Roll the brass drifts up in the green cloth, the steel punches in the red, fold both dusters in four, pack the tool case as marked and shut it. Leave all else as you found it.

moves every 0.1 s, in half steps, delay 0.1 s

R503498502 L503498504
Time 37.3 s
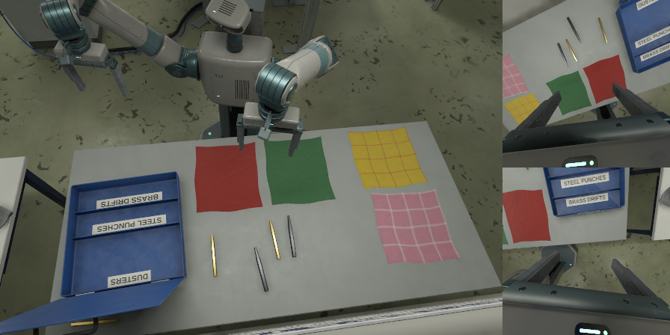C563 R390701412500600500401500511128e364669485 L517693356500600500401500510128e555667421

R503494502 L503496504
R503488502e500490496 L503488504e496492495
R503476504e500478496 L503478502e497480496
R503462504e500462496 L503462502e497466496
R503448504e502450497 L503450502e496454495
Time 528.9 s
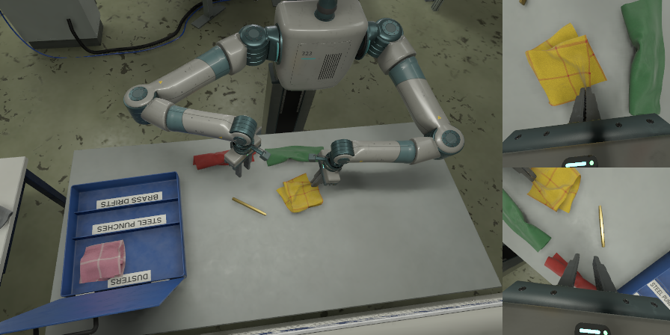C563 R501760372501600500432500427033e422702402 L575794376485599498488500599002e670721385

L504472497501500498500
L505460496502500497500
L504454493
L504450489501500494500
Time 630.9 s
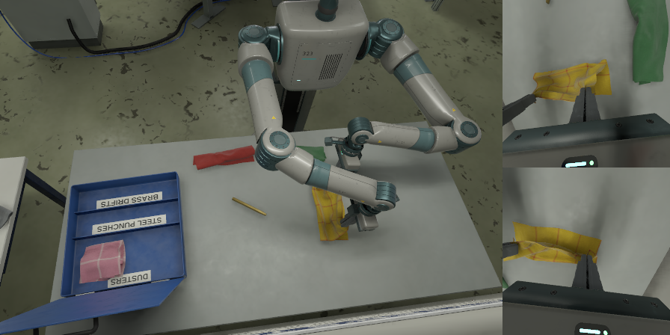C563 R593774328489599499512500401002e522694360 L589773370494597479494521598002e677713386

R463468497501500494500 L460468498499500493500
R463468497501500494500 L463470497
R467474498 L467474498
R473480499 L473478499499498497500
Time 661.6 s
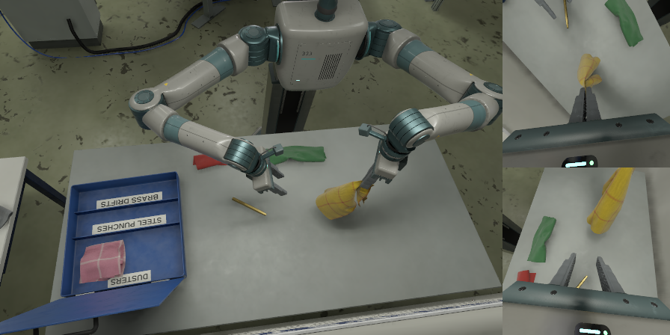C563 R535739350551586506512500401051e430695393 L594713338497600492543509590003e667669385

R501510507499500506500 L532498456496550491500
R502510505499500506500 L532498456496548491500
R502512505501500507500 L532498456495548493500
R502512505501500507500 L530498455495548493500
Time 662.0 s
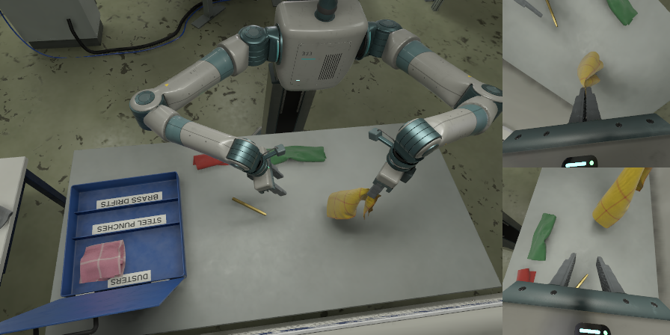C563 R535741350549587506512500401051e431695392 L598713331499600490565508575003e666670384

R502512505501500507500 L530498455495548493500
R502510505499500506500 L530498455496550491500
R502510505499500506500 L530498455496550491500
R502510505499500506500e508492493 L529498457496550491500e485498494
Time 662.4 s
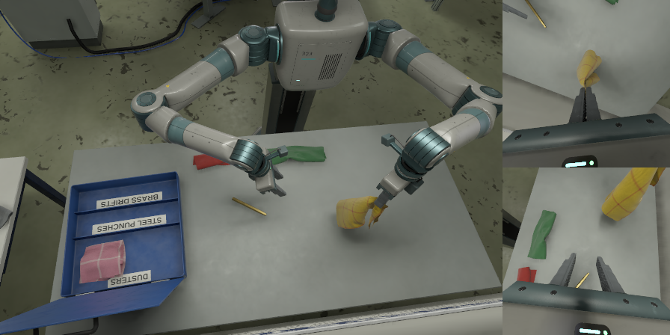C563 R535743351546589506512500401051e432695391 L602713323501599489583506556003e665671383

R502510505499500506500e509492491 L528500454496548491500e483500493
R501512507498500508500 L527500456496548491500e483502493
R500532512497500517500 L523508455495548493500e484508491
R500552516496500528500 L519518458493548492500e491510495
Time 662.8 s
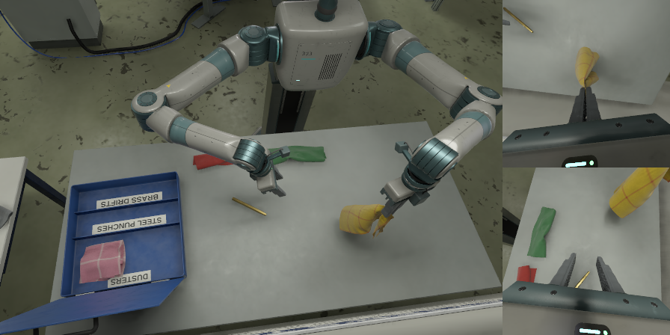C563 R534746351542591505512500401051e433694390 L606713316502599487594502533003e663671383

R501560519496500532500 L513528468490542492500e500518496
R502554517495500529500 L509536484490534494500e513524498
R500536512 L504542505489520496500e526528503
R501518507499500511500 L501544523488510498500
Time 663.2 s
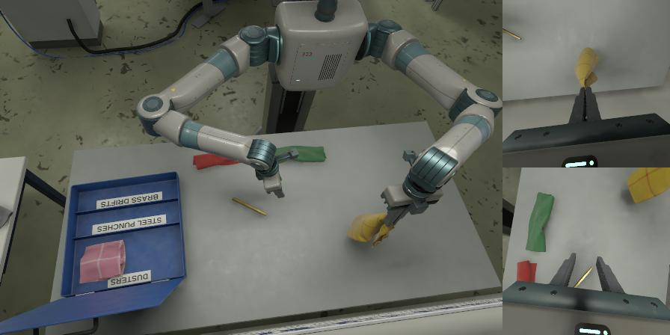C563 R534754353528596503512500401051e438693385 L608718312503598482599500514003e665673383

L497546535488504498500
L496546539488502498500
L496546539488502498500
L498548540489500499500
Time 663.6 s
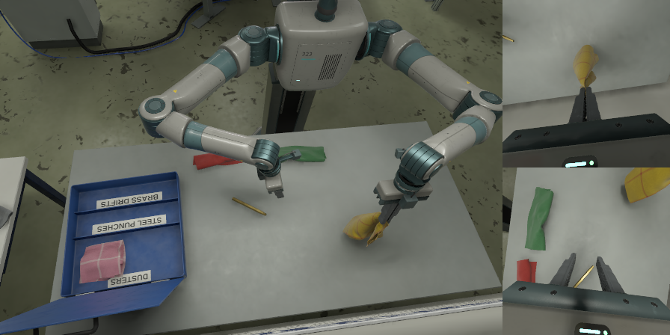C563 R534755354526596503512500401051e439693385 L607725317504597475599499512003e671677384

L497546542488500500500
L496544544488500500500
L496544544489500499500
L495544545491500500500
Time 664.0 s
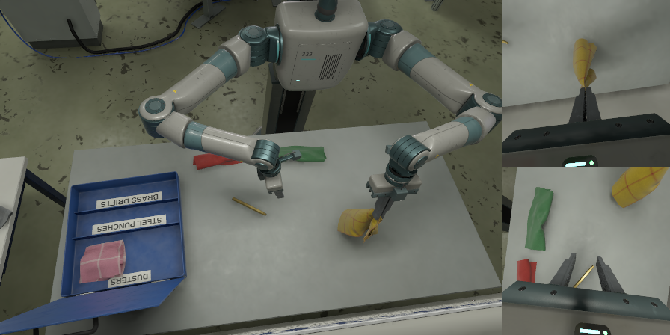C563 R534755354526596503512500401051e439693385 L606733323504595469599500512003e676682386

L496544544492500498500
R501498503 L495542545493500501500
L495542545493500501500
L497542546493500501500
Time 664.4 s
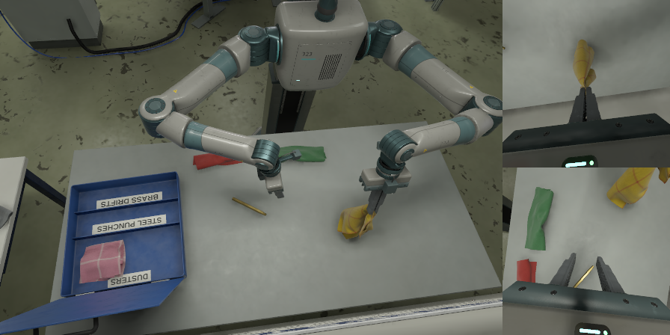C563 R534755354526596503512500401051e439693385 L605740329505593465599500513003e680685387

L497542546494500499500
L494542547492502498500
L494542547492500498500
L495542545491500500500
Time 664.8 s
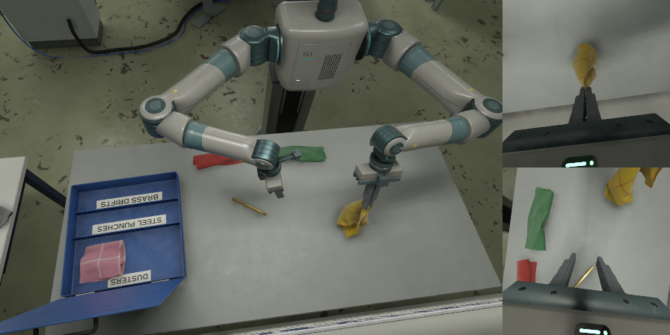C563 R534755354526596503512500401051e439693385 L605746336505592461599499512003e682689388

L497542546491500500500
L497542546491500500500
L497542546
L495542545494500499500
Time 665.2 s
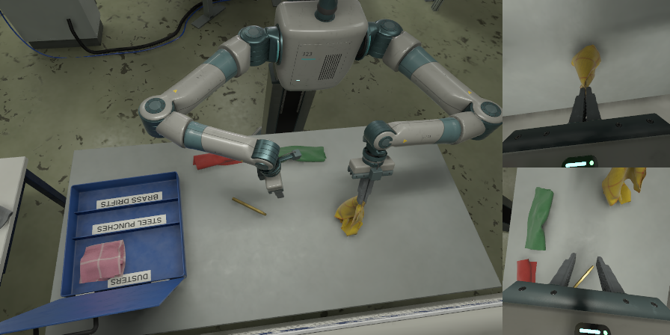C563 R534755354526596503512500401051e439693385 L604753342506590456599500512003e683693389

L494542547494500499500
L494542547
L494542547496500500500
L496542548
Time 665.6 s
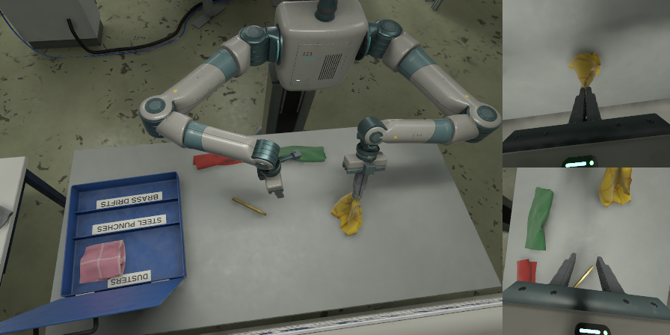C563 R534755354526596503512500401051e439693385 L603759349506589454599500512003e683698389

L494544547
L494542547498500499500
L496544548
L496542548
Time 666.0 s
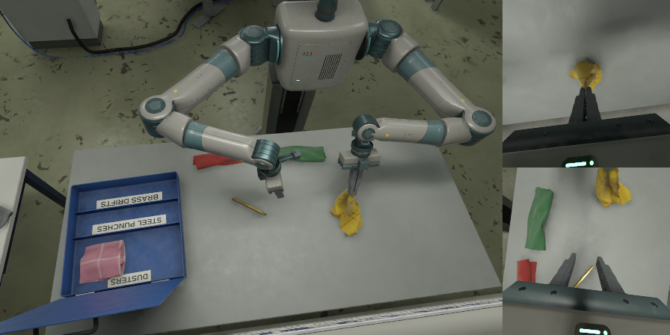C563 R534755354526596503512500401051e439693385 L602766356506588453599500513003e682703388

L496544548498500499500
L496544548
L495544545497500501500
L496542548
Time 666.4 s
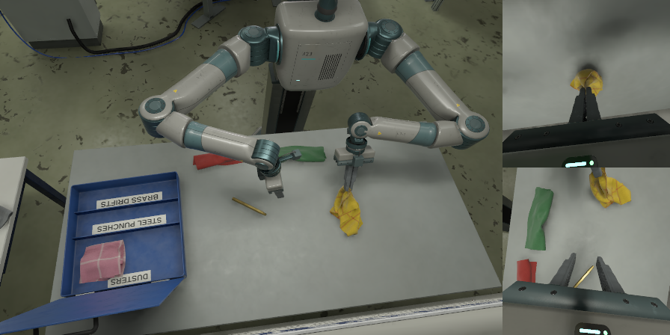C563 R534755354526596503512500401051e439693385 L602773362507588452599499513003e681708388

L494544547
L494542547
L494544547498500499500
L496542548
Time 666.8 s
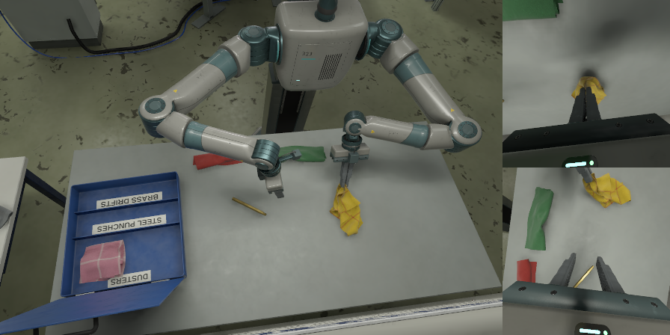C563 R534755354526596503512500401051e439693385 L601780369506587452599500513003e679715388

L496544548
L497542546
L495536541
L496528532
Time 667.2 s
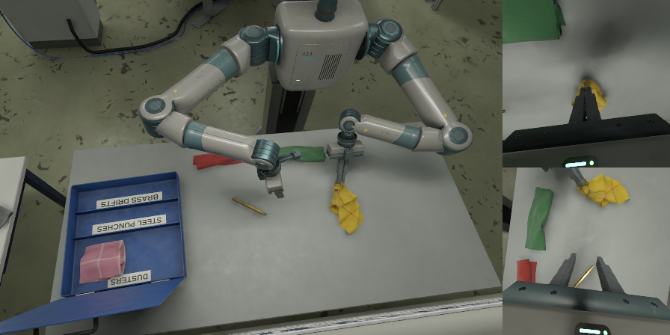C563 R534755354526596503512500401051e439693385 L600786376507587451599499513003e677721388

hold
L500508512
hold
hold
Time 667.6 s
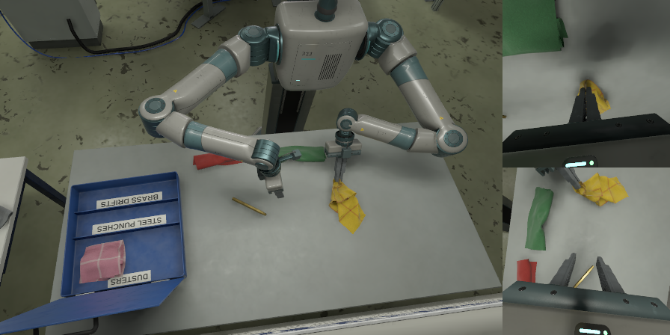C563 R534755354526596503512500401051e439693385 L600789378507587451599499513003e676724388

hold
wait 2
R509502500497494496497
R518506501493486492500
R531510499489476487500
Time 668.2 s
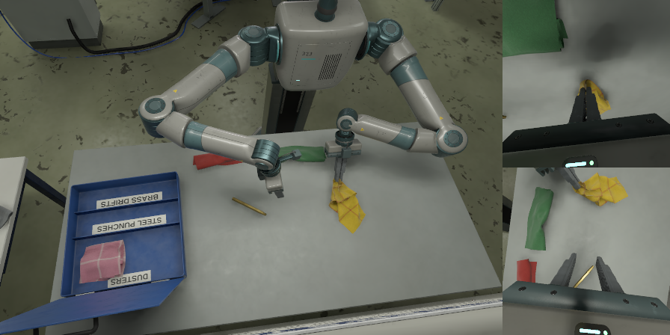C563 R535755354527596503513500401048e439694385 L600789378507587451599499513003e676724388

R542512498485468482495
R548516497482464479500
R552516497480462478500
R552516497481460476500
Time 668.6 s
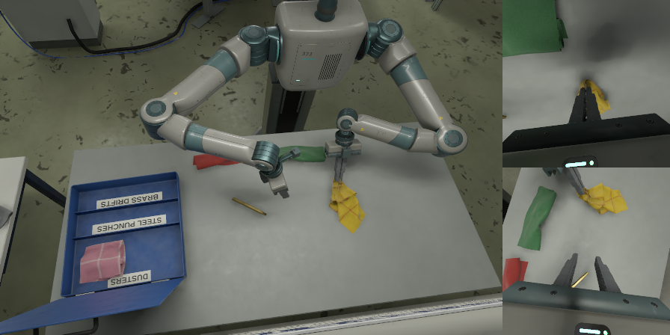C563 R541758353535594501528490405043e439698385 L600789378507587451599499513003e676724388

R552516497481460476495
R552516497481460476500
R552516497481460476497
R551516499481460476500
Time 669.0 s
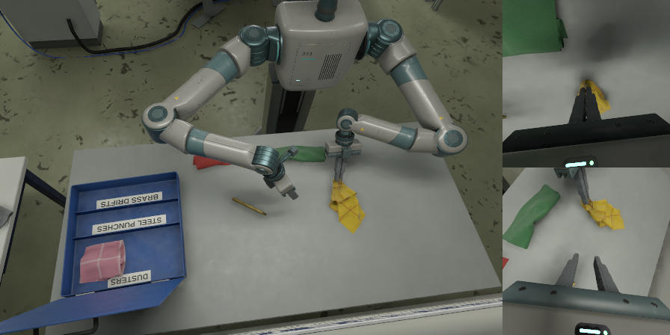C563 R548761352546589501546477414035e439704384 L600789378507587451599499513003e676724388

R551516499481460476500e509536496
R551516499481460476500e513534493
R550516501481460476495
R550516501480462478500
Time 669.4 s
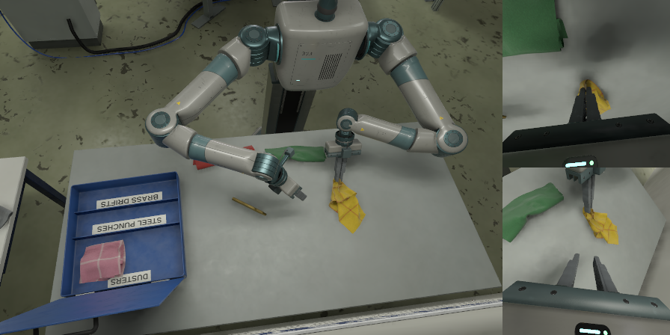C563 R556763351556583504559463428030e441709384 L600789378507587451599499513003e676724388

R549518502479462477500
R549520502476464477500
R549524502472466475500
R553526504470468476500
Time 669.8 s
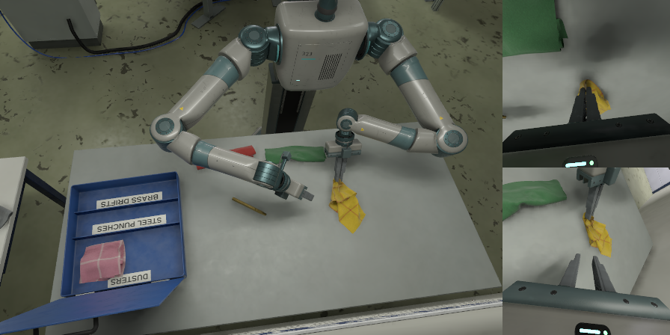C563 R563766351564576507567449446030e443716383 L600789378507587451599499513003e676724388

R553528504470470476497
R552530506467470477497
R550530505468472475500
R551530508468470475500
